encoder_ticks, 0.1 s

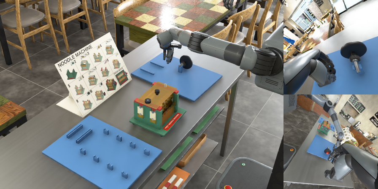R joints 122 110 -104 106 139 -80 -51, 468 -359 344, -1 -1 -100, 33 94 -1, 31, tips 17 23 123, 26 70 125, 6 70 125, -15 70 121. L joints 92 27 -101 58 133 -37 -38, 691 -29 70, 0 0 -100, -38 92 0, 20, tips 15 -28 123, 25 -64 125, 6 -64 125, -14 -58 121. Torso joints 641. Base. Camera -264 1582 1172, 47 -66 -59, -81 -58 0
3433,3297,868,3253,3631,1139,1465,31,17,23,123,26,70,125,6,70,125,-15,70,121,3096,2353,899,2702,3564,1625,1616,20,15,-28,123,25,-64,125,6,-64,125,-14,-58,121,641,0,0,2048

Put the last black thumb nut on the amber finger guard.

3432,3296,868,3252,3632,1140,1464,31,17,23,123,26,71,124,6,70,125,-15,70,121,3149,2379,886,2731,3594,1602,1631,5,20,-51,116,24,-48,119,6,-54,121,-13,-59,121,641,0,0,2048
